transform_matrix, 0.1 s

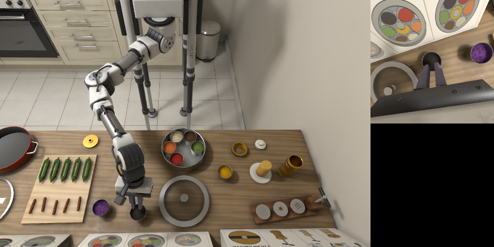R 926 -98 79, 37 -5 -93, -14 -99 0, 14. Base. Camera 1132 40 883, -55 5 -83, 6 100 2
matrix: 0.920 -0.136 0.367 0.926 -0.125 -0.991 -0.053 -0.098 0.371 0.003 -0.929 0.079; gripper: 0.014
base: 0.000 0.000 0.000

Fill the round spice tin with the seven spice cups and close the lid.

matrix: 0.919 -0.135 0.369 0.926 -0.124 -0.991 -0.053 -0.097 0.373 0.003 -0.928 0.079
